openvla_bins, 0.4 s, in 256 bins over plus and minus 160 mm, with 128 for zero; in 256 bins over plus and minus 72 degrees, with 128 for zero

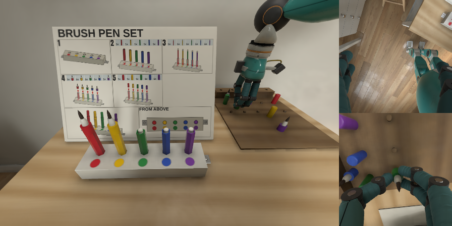R 240 -40 431, -1 80 60, -7 60 -80, 8, tips 0 -12 145, 12 12 146, -12 13 147. L -410 -86 -121, 0 80 60, 91 -25 33, 126, tips 0 75 145, 12 -74 147, -12 -74 147. Base. Head -24 37. Camera 277, 0 -80 -60

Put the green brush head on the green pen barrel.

102 108 64 128 115 119 0 128 125 130 128 131 130 128 131 130 128 128 128 128 128 128 255 128 128 128 128 128 128 128 128 128 128 128 128 128 128
